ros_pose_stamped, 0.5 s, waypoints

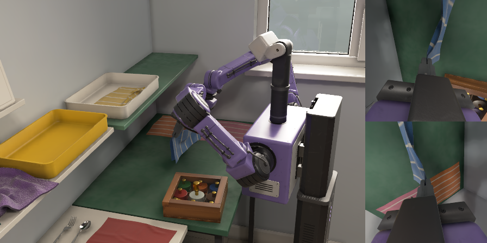R 453 -155 944, 42 -1 -91, 91 -2 42, 2. L 458 29 947, 43 -2 -90, -90 3 -43, 2. Base. Camera -283 1418 1709, 42 -81 -41, -90 -44 -3
right_pose: {position: {x: 0.4527, y: -0.1553, z: 0.9444}, orientation: {x: 0.699, y: 0.682, z: 0.151, w: 0.155}}
right_gripper: {position: 0.0018}
left_pose: {position: {x: 0.4581, y: 0.0289, z: 0.9470}, orientation: {x: -0.678, y: 0.701, z: -0.158, w: 0.151}}
left_gripper: {position: 0.0021}
base: {forward: 0.0000, left: 0.0000, turn_left: 0.000}

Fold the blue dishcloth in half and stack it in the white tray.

right_pose: {position: {x: 0.4521, y: -0.1552, z: 1.0004}, orientation: {x: 0.700, y: 0.681, z: 0.152, w: 0.154}}
right_gripper: {position: 0.0000}
left_pose: {position: {x: 0.4575, y: 0.0291, z: 1.0020}, orientation: {x: -0.678, y: 0.702, z: -0.158, w: 0.151}}
left_gripper: {position: 0.0000}
base: {forward: -0.0001, left: 0.0000, turn_left: 0.000}
